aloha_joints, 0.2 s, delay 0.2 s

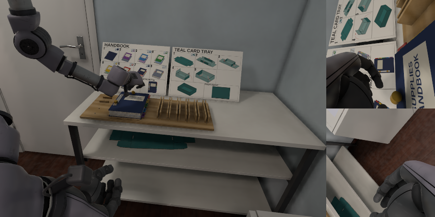R joints -39 19 122 49 -51 95, 273 -207 183, 37 90 -23, 26 -34 -91, 16, tips 15 31 124, 22 62 125, 5 62 125, -12 63 122, -31 63 109. L joints -7 10 63 -70 -47 59, 381 481 82, -14 69 -71, -93 -34 -16, 15, tips 15 -26 108, 23 -67 110, 5 -44 74, -11 -40 66, -27 -38 59. Torso joints 674. Base. Camera 297 -485 491, 23 85 -48, 97 -23 5
[-0.115, 0.166, 1.101, -1.218, -0.812, 1.032, 0.15, 0.015, -0.026, 0.108, 0.023, -0.067, 0.110, 0.005, -0.044, 0.074, -0.011, -0.040, 0.066, -0.027, -0.038, 0.059, -0.684, 0.336, 2.133, 0.849, -0.883, 1.667, 0.17, 0.015, 0.031, 0.124, 0.022, 0.062, 0.125, 0.005, 0.062, 0.125, -0.012, 0.063, 0.122, -0.031, 0.063, 0.109, 0.674, 0.000, 0.000, 0.000]

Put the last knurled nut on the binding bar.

[-0.074, 0.167, 0.954, -1.395, -0.811, 1.168, 0.15, 0.015, -0.026, 0.108, 0.022, -0.068, 0.110, 0.005, -0.044, 0.074, -0.011, -0.040, 0.066, -0.027, -0.038, 0.059, -0.684, 0.336, 2.133, 0.849, -0.883, 1.667, 0.17, 0.016, 0.031, 0.124, 0.022, 0.063, 0.125, 0.005, 0.062, 0.126, -0.012, 0.063, 0.122, -0.031, 0.063, 0.109, 0.674, 0.000, 0.000, 0.000]
